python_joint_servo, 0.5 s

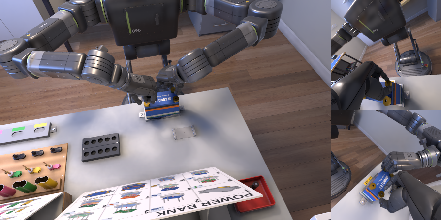R joints 104 38 -82 101 117 -69 -38, 454 -54 118, 0 0 -100, -15 99 0, 15, tips 14 26 124, 15 68 126, 6 43 72, -10 41 66, -21 39 59. L joints 111 26 -95 90 137 -88 -89, 415 51 101, 0 0 -100, 88 47 0, 7, tips 16 -32 124, 17 -61 126, 6 -45 63, -10 -43 56, -22 -42 51. Torso joints 174. Base. Camera 899 -53 669, -57 8 -82, 19 98 -3
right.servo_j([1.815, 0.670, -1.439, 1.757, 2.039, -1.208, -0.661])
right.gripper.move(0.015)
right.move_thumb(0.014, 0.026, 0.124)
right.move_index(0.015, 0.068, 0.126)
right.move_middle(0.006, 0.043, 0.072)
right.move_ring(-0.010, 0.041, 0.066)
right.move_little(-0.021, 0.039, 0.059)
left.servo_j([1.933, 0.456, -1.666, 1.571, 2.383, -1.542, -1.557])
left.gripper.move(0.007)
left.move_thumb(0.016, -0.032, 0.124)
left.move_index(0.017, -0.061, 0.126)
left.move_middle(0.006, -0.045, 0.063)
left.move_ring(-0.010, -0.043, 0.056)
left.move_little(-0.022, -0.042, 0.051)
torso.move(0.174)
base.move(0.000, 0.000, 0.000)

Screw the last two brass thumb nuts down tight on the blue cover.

right.servo_j([1.743, 0.544, -1.386, 1.571, 2.142, -1.464, -1.113])
right.move_thumb(0.015, 0.026, 0.124)
right.move_middle(0.006, 0.043, 0.074)
left.servo_j([1.934, 0.455, -1.666, 1.571, 2.383, -1.544, -1.558])
left.gripper.move(0.000)
left.move_thumb(0.016, -0.052, 0.117)
left.move_index(0.019, -0.040, 0.117)
left.move_middle(0.006, -0.045, 0.062)
left.move_ring(-0.011, -0.044, 0.055)
